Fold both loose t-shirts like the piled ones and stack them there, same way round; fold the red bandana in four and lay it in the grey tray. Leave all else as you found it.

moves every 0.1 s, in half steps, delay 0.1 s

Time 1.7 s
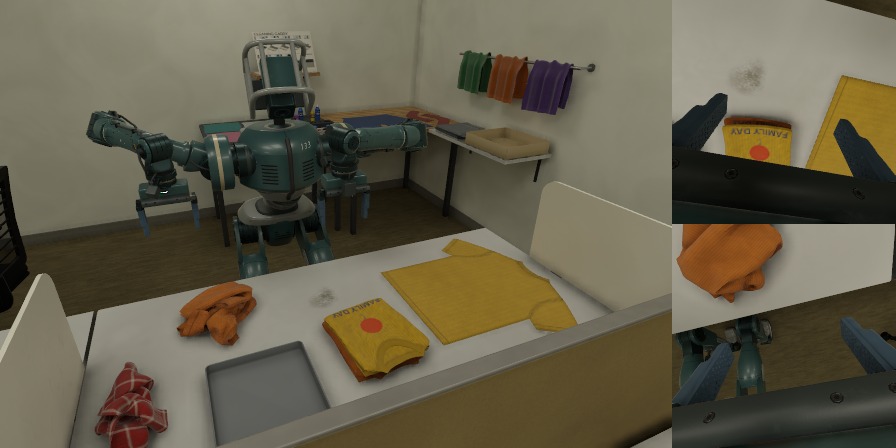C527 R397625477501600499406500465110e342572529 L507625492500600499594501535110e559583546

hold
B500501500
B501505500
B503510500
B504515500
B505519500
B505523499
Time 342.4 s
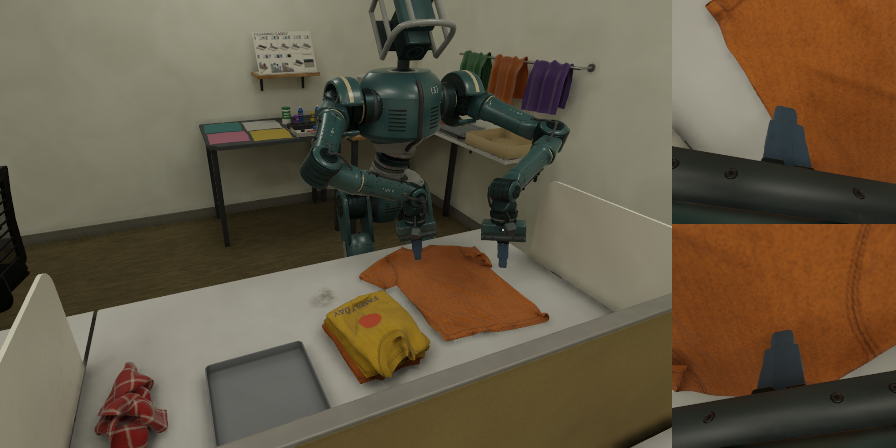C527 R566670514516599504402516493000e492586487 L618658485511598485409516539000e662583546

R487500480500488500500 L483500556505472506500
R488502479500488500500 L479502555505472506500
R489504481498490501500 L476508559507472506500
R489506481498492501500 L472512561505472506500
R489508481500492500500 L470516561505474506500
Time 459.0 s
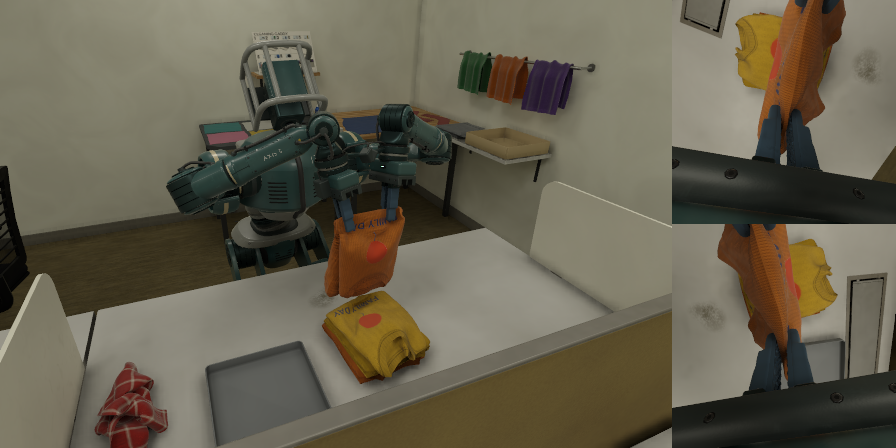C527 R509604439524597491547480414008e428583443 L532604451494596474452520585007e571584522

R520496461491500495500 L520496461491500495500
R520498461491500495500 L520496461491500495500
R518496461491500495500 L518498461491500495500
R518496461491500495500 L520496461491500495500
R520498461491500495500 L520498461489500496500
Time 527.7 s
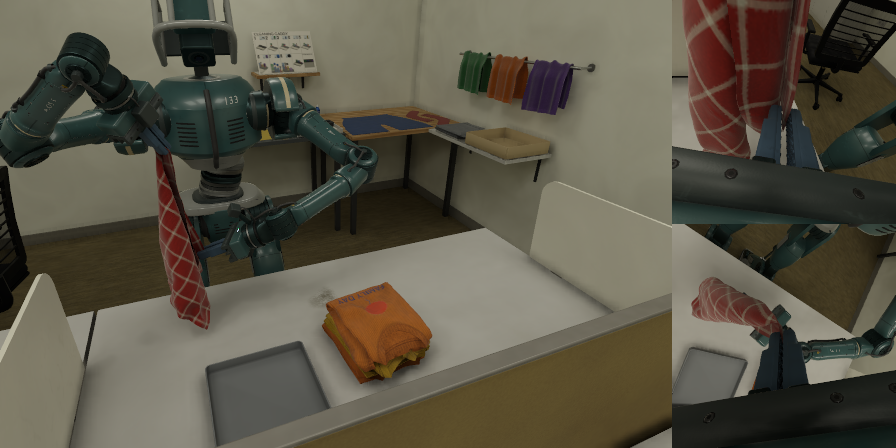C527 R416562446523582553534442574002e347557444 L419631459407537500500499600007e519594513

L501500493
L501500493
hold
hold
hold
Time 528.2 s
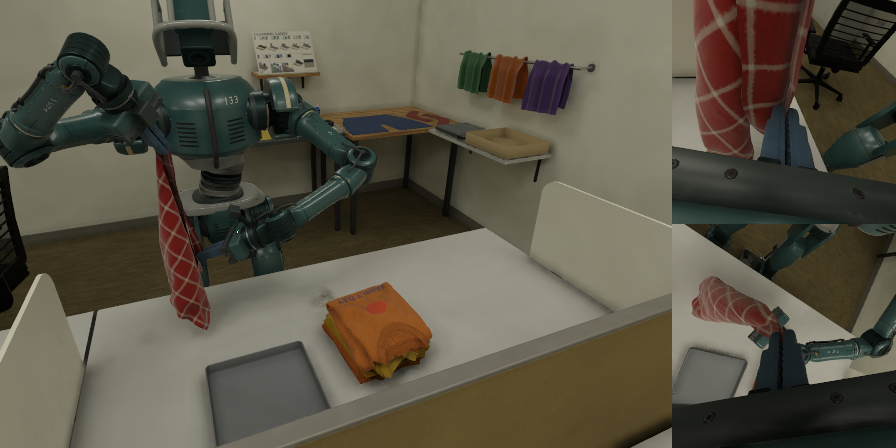C527 R416562446523582553534442574002e347557444 L419631457407538501500499600002e518594512

hold
hold
hold
hold
R496500500501506502500 L505496502500498496500
R489498500500514504500 L511492506501498493500
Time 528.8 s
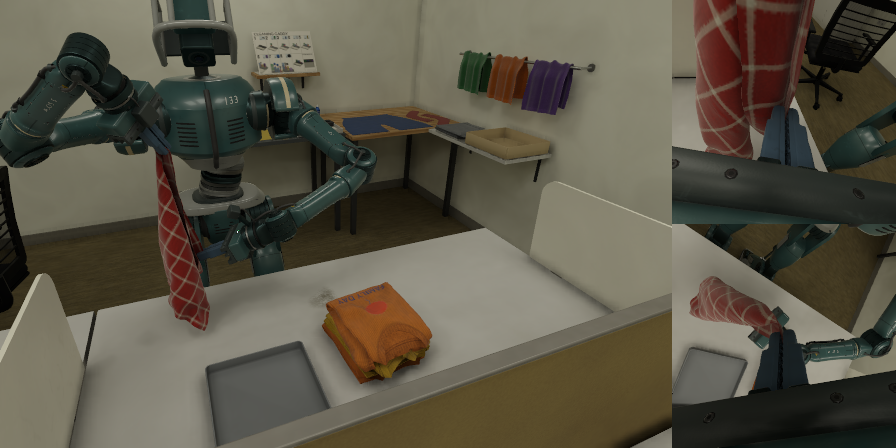C527 R416562446523582553534442574002e347557444 L419631457407537501500499600002e518594512

R483498501499522507500 L516488512501498488500
R480498500500526509500 L520486515502496486500
R480498500500528509500 L522482514502496486500
R481500502500528511500 L524484514502496486500
R481500502500530511500 L522484514502496484500
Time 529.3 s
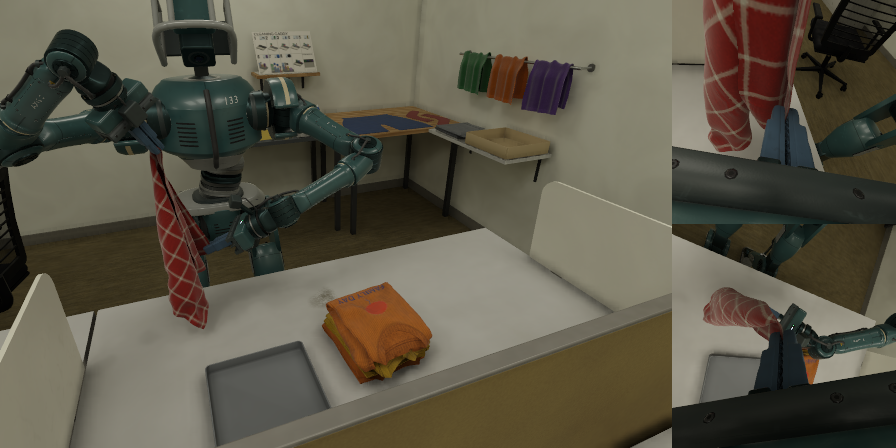C527 R412562446528583548552445565002e340557446 L424628460412547498497497600002e523585513

R480500500500530511500 L522482514503496483500
R480500500500528509500e467492510 L521482513504496485500
R481502502500528509500e468488512 L521482513502496486500
R484502503500528511500 L519482513502496486500
R484504503500528511500 L519482513504496485500e509450505
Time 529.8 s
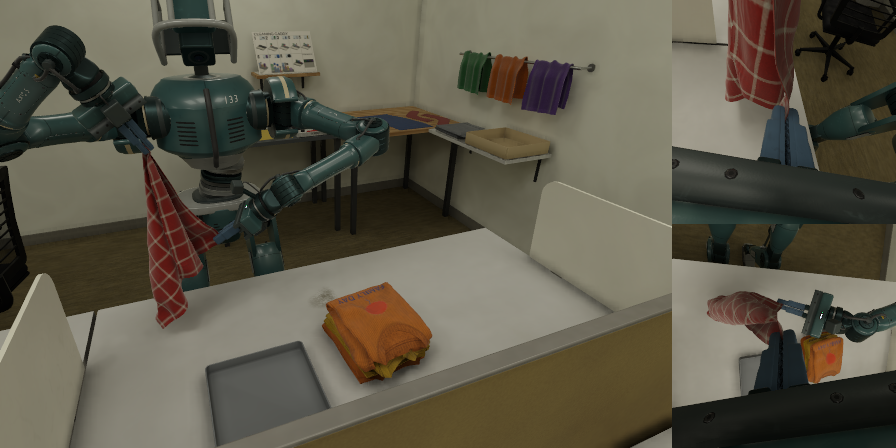C527 R407562446532586540572451549002e332555448 L429623463419559496493496600002e527573515

R484504503500530509500 L518480512504498485500
R481506502500530509500 L520480511502498484500
R481506502500528511500 L519480513502496484500
R484508503500528511500 L519480513502496486500
R485508505500528509500 L518480512502496486500
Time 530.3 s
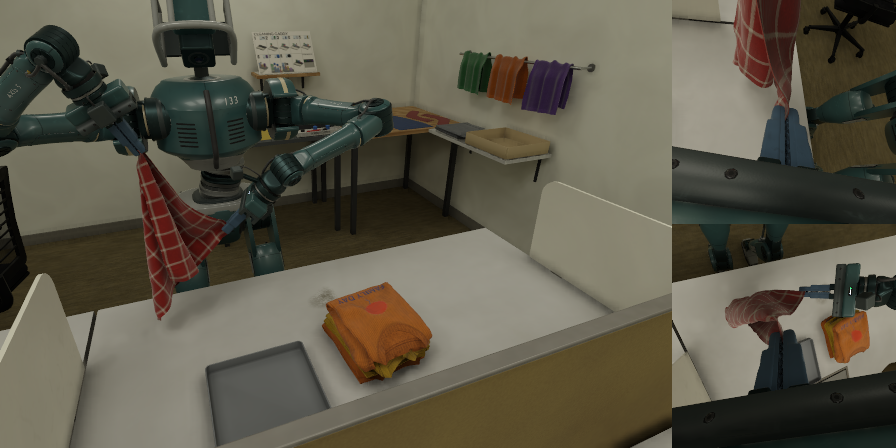C527 R403563447533589531587458527002e325555451 L434618467428570495488495599002e529561517

R484508503500528509500 L518480512503496483500
R484510503500530511500 L516482511503496483500
R486510504500530511500 L516482512502496486500
R486512504500528509500 L516482511502496486500
R486512504500528509500 L517480510502496484500
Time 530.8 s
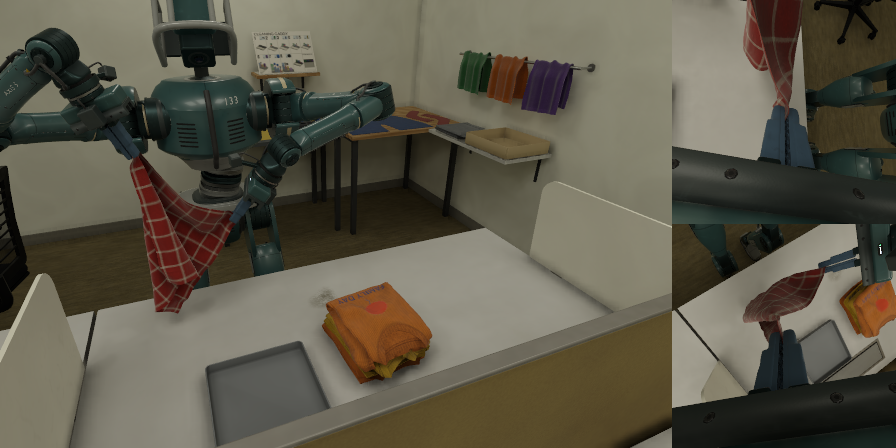C527 R399566448532592524594466505002e320554454 L438613470438578495484494599002e529551519

R485514505500528511500e482490513 L516480511502496484500
R486514504500528511500 L516480511504496485500
R487514506500530509500 L514480511504496485500
R487516506500530509500 L513482510502496486500
R487516506500528511500 L513482510502496486500
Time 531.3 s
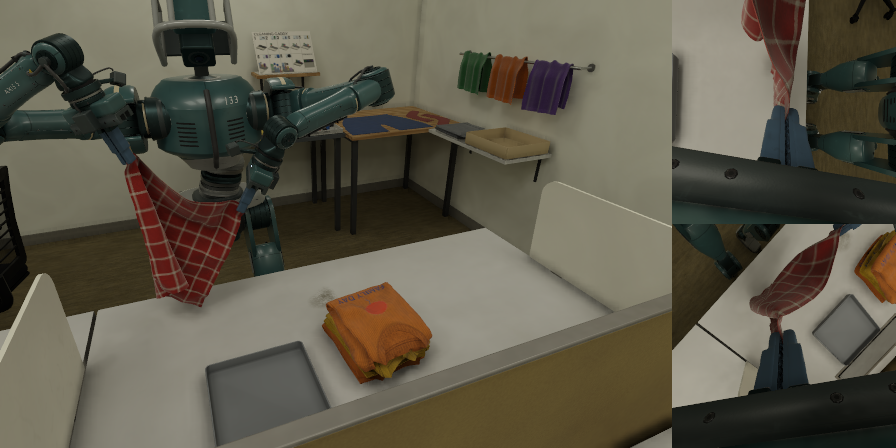C527 R395569449529595515594475477002e315553457 L443607473451587495479494598002e528542521

R489516505500528511500 L515480509502496486500
R489518505500528511500 L515480509503496483500
R487520506500528509500 L513480510503496483500
R487520506500528509500 L511482510502496486500
R490520507500528511500 L511482510502496486500
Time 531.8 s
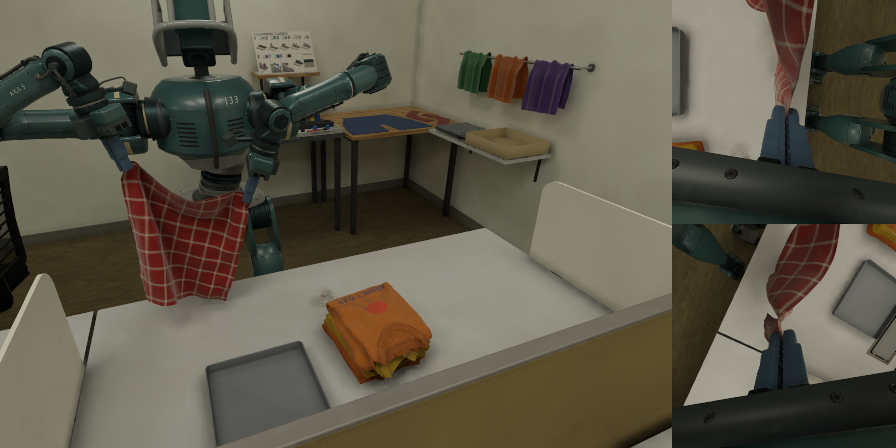C527 R392574451523597508586484453002e312553459 L447602476464593495475495597002e525535522

R492520508500528511500 L512482508502496486500
R492522506500530509500 L512480508502496486500
R492522506500530509500 L510480507502496486500
R492522508500528511500 L508480508503496483500e480468500
R495522509500528511500 L508482508503496483500e478468501
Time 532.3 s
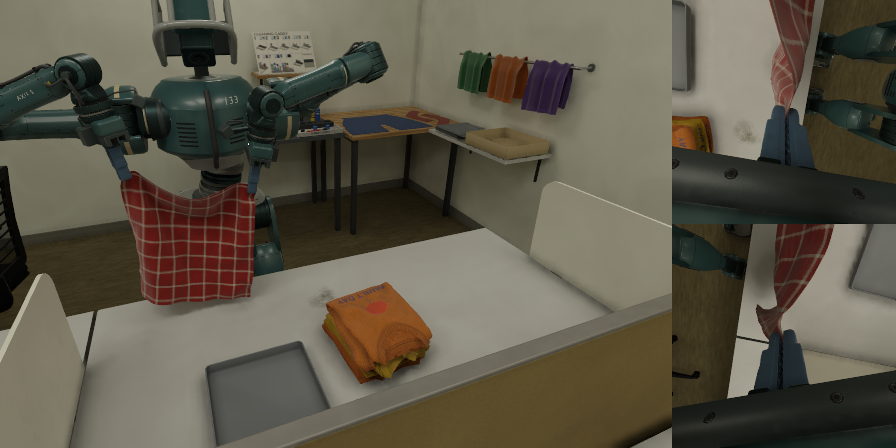C527 R389580452516599503572491431002e311553459 L450597478476597496471497596002e522528523

R495524509500528511500 L510482507502496486500e481472502
R495524509500528509500 L510480507502496486500
R495524509500528509500 L507480506502496486500
R493526510500530511500 L505480506503496483500
R494526507500528511500e507494497 L505480506502496486500
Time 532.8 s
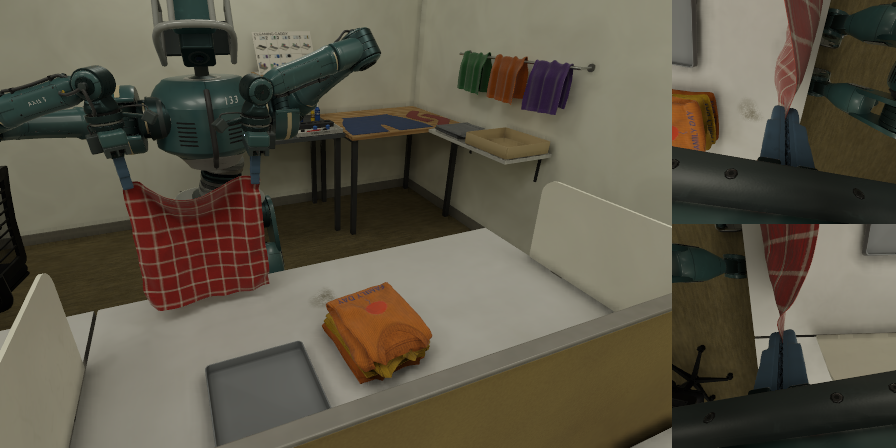C527 R388586455507600500552497414002e313553459 L452592480490599498467499594002e517521523

R496522506500524509500 L504484505501498488500
R496514506500518504500 L503488503502498490500
R497508503 L503494501
hold
hold
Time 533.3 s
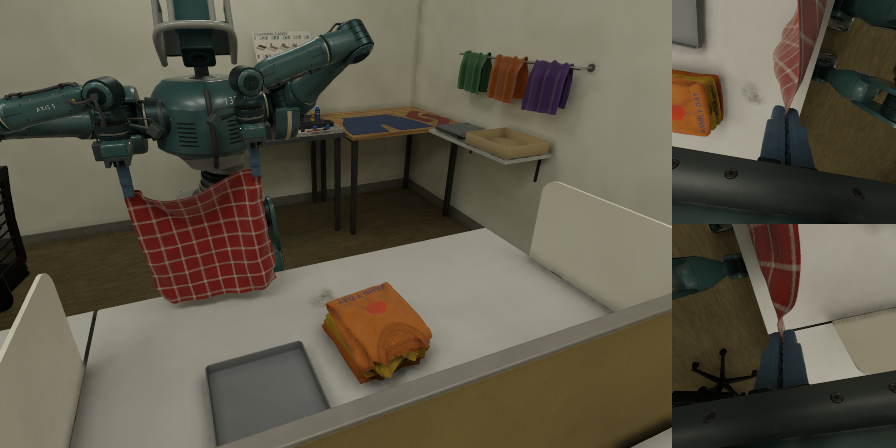C527 R387591456500600500535500406002e313553458 L453588481500600500465500594002e513517523

hold
hold
R500500500
hold
hold
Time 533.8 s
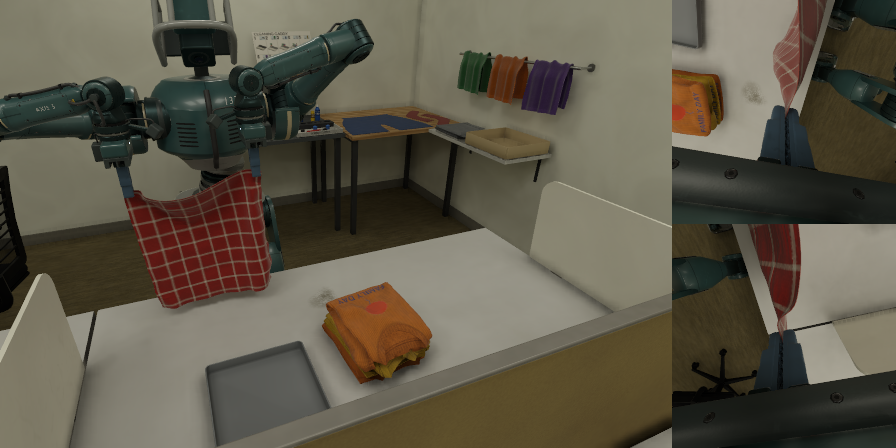C527 R387591456501600500535500406002e313553458 L453588481500600500465500594002e513517523

hold
hold
hold
hold
hold
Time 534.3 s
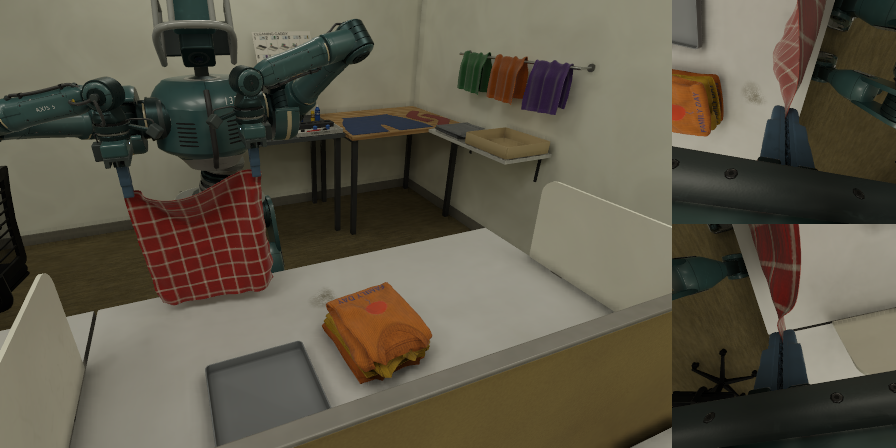C527 R387591456501600500535500406002e313553458 L453588481500600500465500594002e513517523

hold
hold
hold
hold
hold
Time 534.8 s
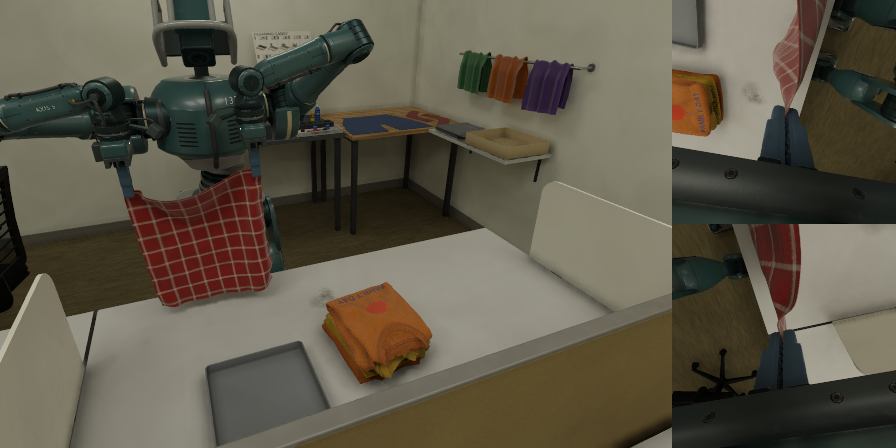C527 R387591456501600500535500406002e313553458 L453588481500600500465500594002e513517523

hold
hold
hold
hold
hold
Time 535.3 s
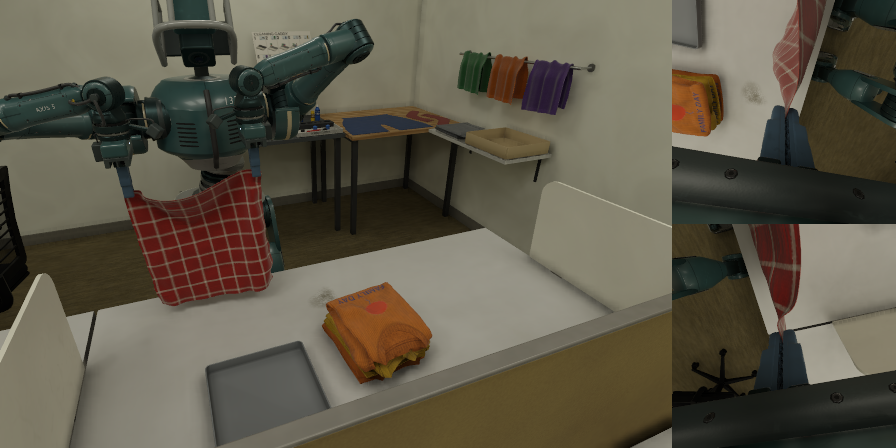C527 R387591456501600500535500406002e313553458 L453588481500600500465500594002e513517523

hold
hold
hold
hold
hold
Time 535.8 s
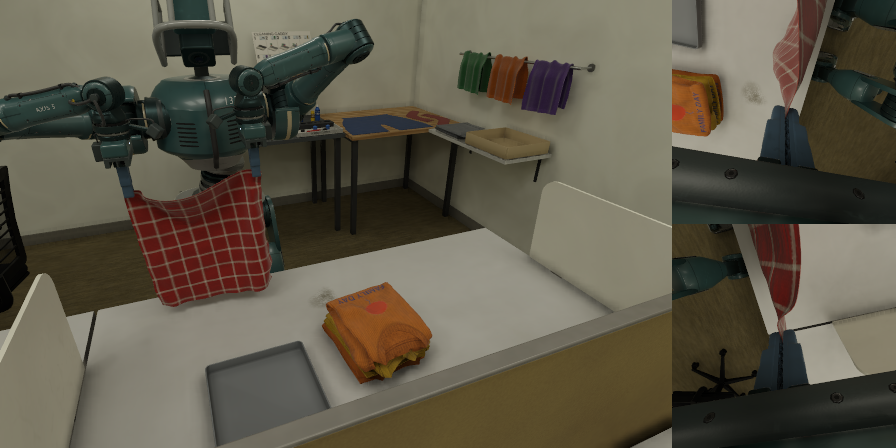C527 R387591456501600500535500406002e313553458 L453588481500600500465500594002e513517523

hold
hold
hold
R496504502 L504508505
R490508502501502502500 L506516508
R488512503 L509526509
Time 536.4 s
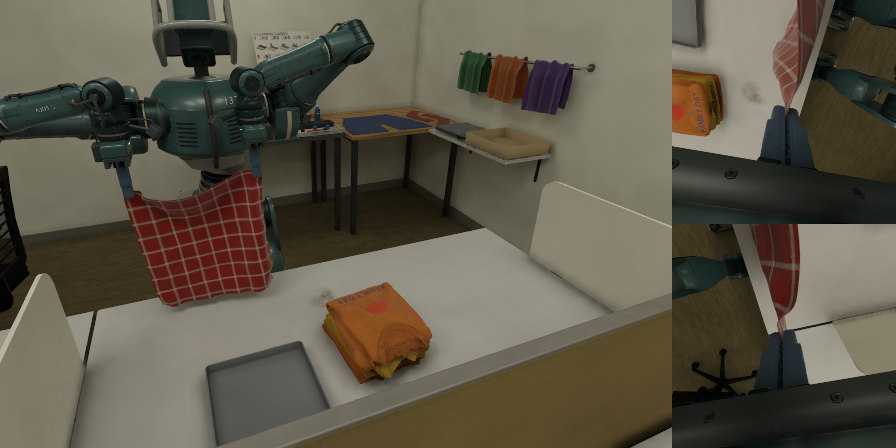C527 R386592456500600500535500406002e313553458 L454590482500600500465500594002e513517523

R491518500 L509532505
R495526494 L508536499
R500530489 L507536490
R503536483 L506536484
R506536480 L509534481e497512484
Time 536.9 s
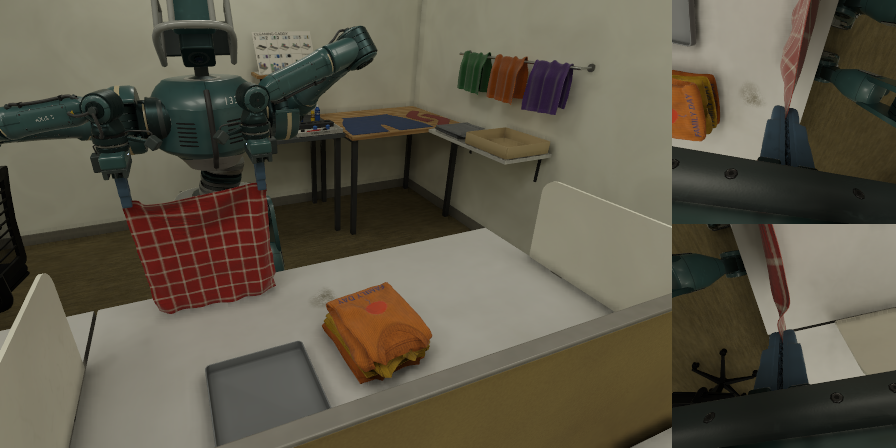C527 R385598455500600501534501406002e311556459 L456598481500600500465500594002e515521521

R508534479 L508532479e498510486
R508530479 L508530479e498512486
R509528476 L509528476e500514485
R510526474 L510526474e499516483
R510526474 L509526472e499516483
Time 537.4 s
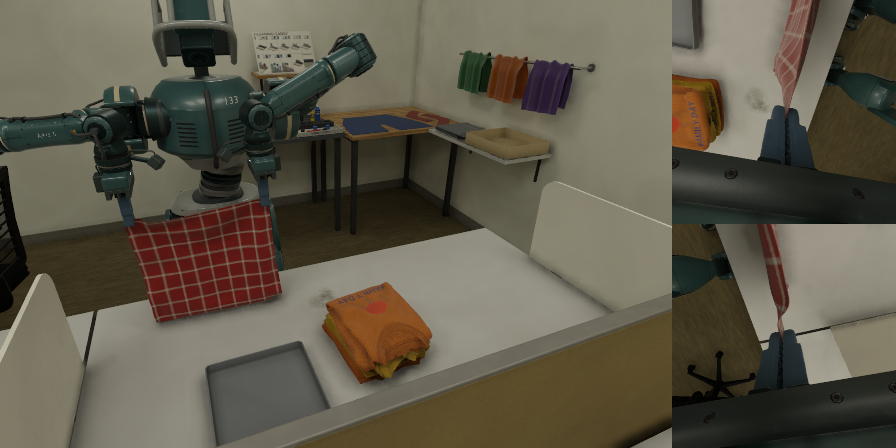C527 R387607449500600501534501406002e313559458 L458607475500600500465500594002e514524517

R509524472 L509526472e497516484
R511524471 L511524471e498516486
R511524471 L511524471e498516486
R511524471 L511524471e497516484
R511524471 L511524471e497518484
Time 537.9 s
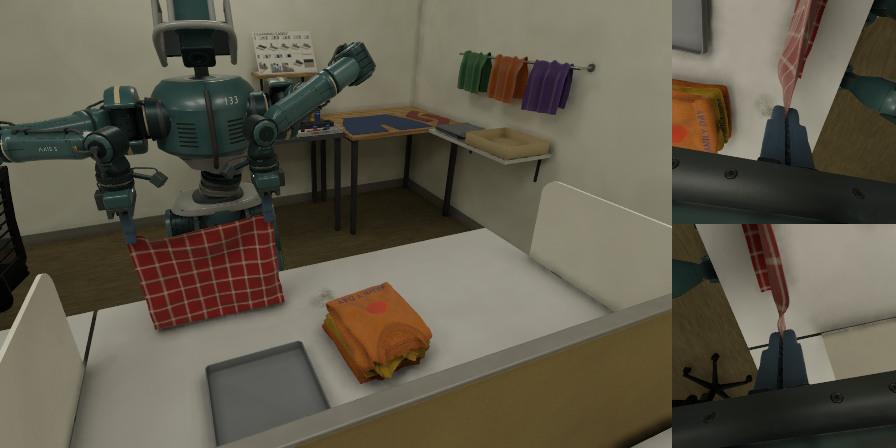C527 R390613441500600501534501406002e316562455 L461613467500600500465500594002e514529512

R511526471 L511524471e497518484
R511526471 L511526471e495518485
R509526472 L509526472
R509524472 L509526472
R509524472 L509524472
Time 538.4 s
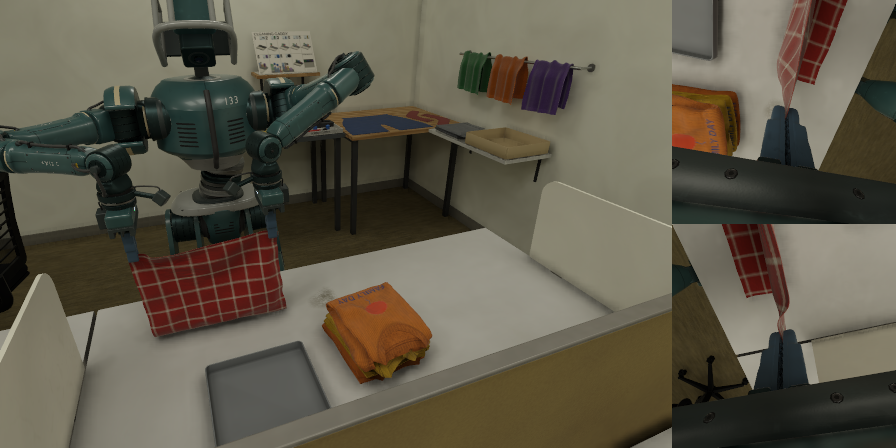C527 R393620433499600501534501406002e320564453 L463620460500600500465500594002e512534508

R510526474 L512524473
R509526472 L510526474
R511524471 L509526472
R510526474 L509526472
R510526474 L511526471
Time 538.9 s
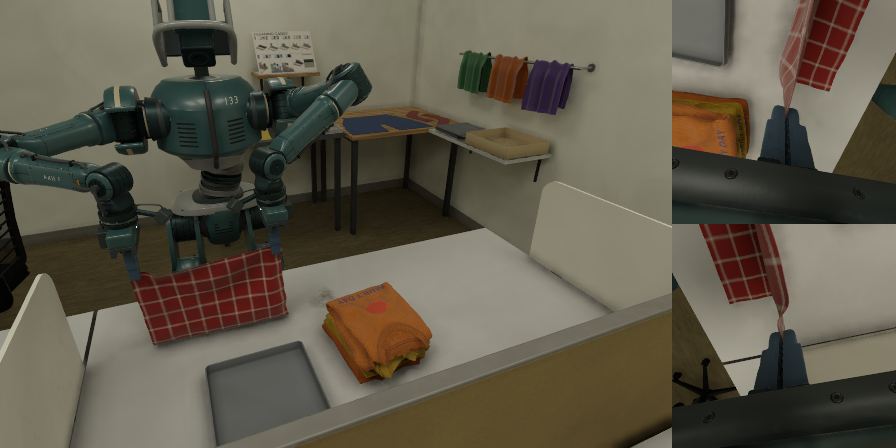C527 R395627426500600501534501406002e324567451 L466627452500600500465500594002e511540504

R510524474 L512526473
R509526472e518504492 L510526474
R509526472 L510526474e492520486
R511524471e521508493 L510524474e489516485
R512524473 L509524472
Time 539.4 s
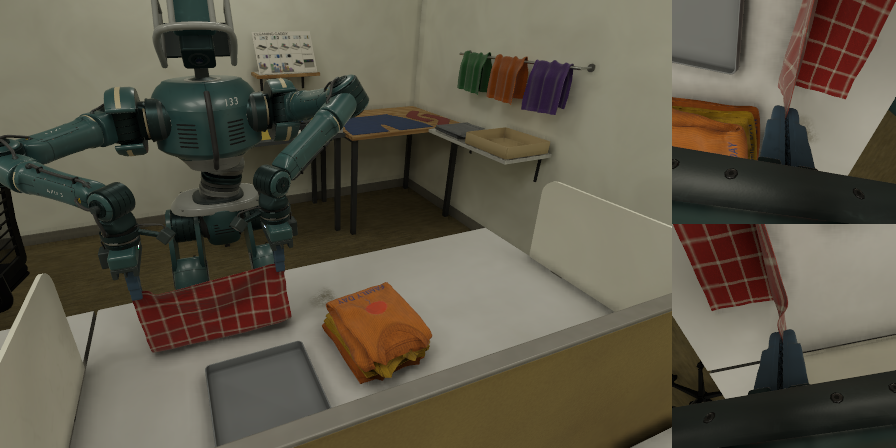C527 R398634419499600501534501406002e329569449 L469634446500600500465500594002e509546500

R510530474 L510530474
R512524473 L509524472
R510526474 L509526472
R510526474498498501500 L509526472
R509526472 L510526474
